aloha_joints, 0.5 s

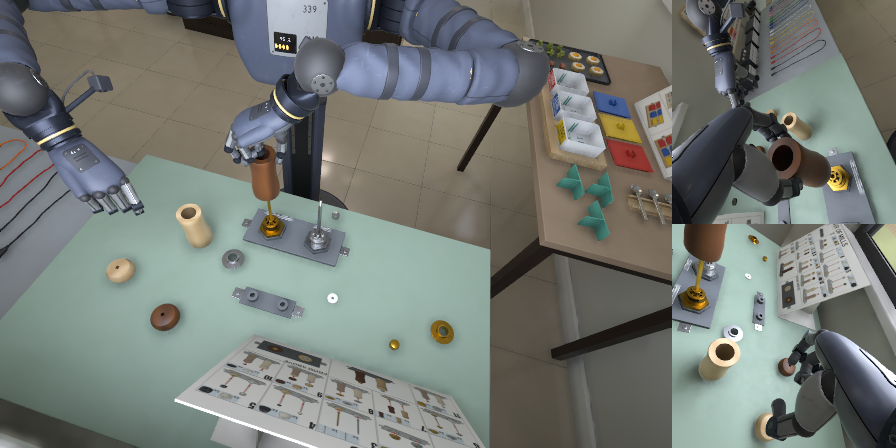R joints 91 80 -95 114 101 -51 -21, 471 -302 192, 0 0 -100, 65 76 0, 29, tips 16 16 107, 16 78 107, 6 43 74, -10 40 66, -21 39 59. L joints 96 27 -88 111 101 -56 -6, 403 -55 263, -1 1 -100, 0 100 1, 44, tips 15 -17 124, 24 -76 125, 6 -76 125, -10 -42 56, -22 -42 51. Torso joints 769. Base. Camera 847 41 711, -55 8 -83, 1 100 9
[1.674, 0.464, -1.532, 1.938, 1.766, -0.984, -0.110, 0.46, 0.015, -0.017, 0.124, 0.024, -0.076, 0.125, 0.006, -0.076, 0.125, -0.010, -0.042, 0.056, -0.022, -0.042, 0.051, 1.591, 1.397, -1.664, 1.983, 1.767, -0.889, -0.367, 0.31, 0.016, 0.016, 0.107, 0.016, 0.078, 0.107, 0.006, 0.043, 0.074, -0.010, 0.040, 0.066, -0.021, 0.039, 0.059, 0.769, 0.000, 0.000, 0.000]

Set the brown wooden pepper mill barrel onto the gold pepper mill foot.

[1.554, 0.464, -1.633, 1.946, 1.611, -0.877, -0.113, 0.31, 0.017, -0.038, 0.120, 0.023, -0.065, 0.123, 0.006, -0.065, 0.122, -0.011, -0.042, 0.057, -0.021, -0.042, 0.051, 1.590, 1.397, -1.665, 1.983, 1.766, -0.888, -0.368, 0.31, 0.015, 0.016, 0.107, 0.016, 0.078, 0.107, 0.006, 0.043, 0.074, -0.010, 0.040, 0.066, -0.021, 0.039, 0.059, 0.770, 0.000, 0.000, 0.000]
